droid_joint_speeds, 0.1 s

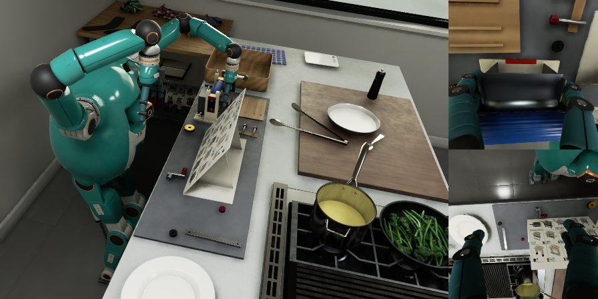R joints 4 143 42 93 -31 108 127, 277 -265 405, 0 0 -100, 0 100 0, 126, tips 0 -75 146, 12 74 147, -12 74 147. L joints 107 85 -98 98 -68 79 -63, 453 352 114, 0 -7 -100, -6 -100 7, 126, tips 0 75 146, 12 -73 146, -12 -74 147. Torso joints 485. Base. Camera 623 -1261 1078, -7 78 -62, 98 18 10

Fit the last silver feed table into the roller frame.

[0.01, 0.00, 0.00, 0.00, 0.00, 0.00, 0.00, 0.00, 0.000, 0.000, 0.000, 0.000, 0.000, 0.000, 0.000, 0.000, 0.000, 0.02, 0.01, 0.01, 0.00, 0.01, 0.03, 0.00, 0.00, 0.000, 0.000, 0.000, 0.000, 0.000, 0.000, 0.000, 0.000, 0.000, -0.001, 0.000, 0.000, 0.00]
